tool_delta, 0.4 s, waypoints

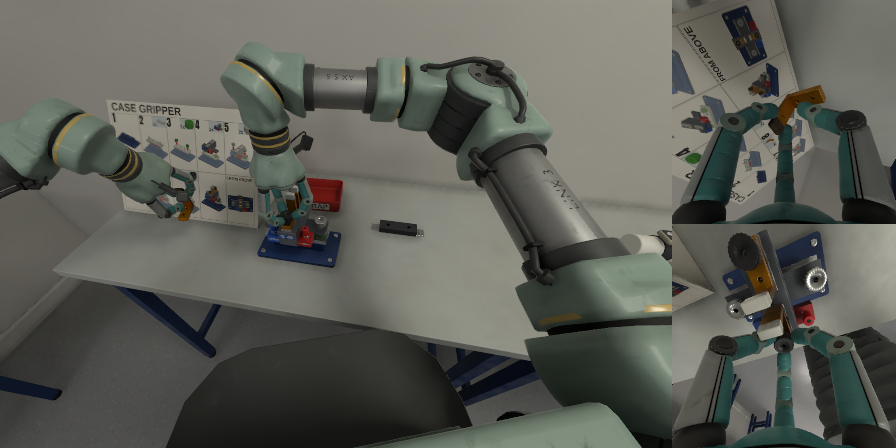R -101 344 356, 0 100 0, 49 0 -87, 22, tips 0 -19 146, 16 9 146, -16 10 146. L -356 357 429, -3 85 53, 5 53 -85, 24, tips 0 26 147, 16 -7 148, -16 -7 148. Base. Camera 504, 0 72 69, 100 0 0

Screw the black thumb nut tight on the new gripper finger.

R500500499500500410502t500499500i502501500m499501500 L500500500500500500485t500500500i492501497m508501497 B500500500
